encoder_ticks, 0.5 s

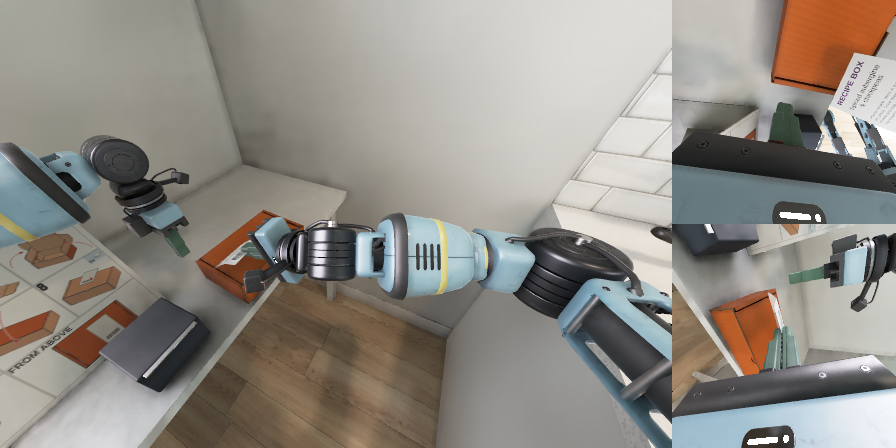R joints 107 14 -88 104 35 -38 -42, 512 171 173, 42 80 -43, 19 38 90, 0. L joints 118 55 -85 90 95 -93 6, 542 339 137, -5 -9 -99, -48 -87 11, 0. Torso joints 375. Base. Head 0 41. Camera 210 0 505, 75 0 -66, 0 -100 0
3268,2204,1046,3230,2451,1612,1575,0,3393,2676,1076,3072,3134,987,2118,0,375,0,0,2048,2047,2518

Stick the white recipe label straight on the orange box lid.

3364,2122,940,2925,2711,1823,1394,0,3394,2676,1076,3072,3134,987,2118,0,375,0,0,2048,2046,2518
